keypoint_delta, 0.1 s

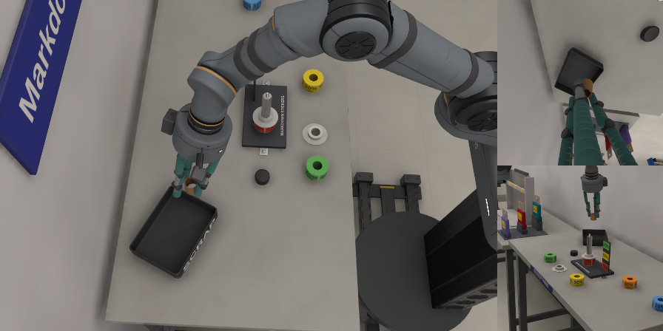R -111 914 397, -24 95 -21, 71 32 63, 34. Camera 1902, 1 90 44, 100 -2 0

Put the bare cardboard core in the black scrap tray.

R477531469504501499496499495
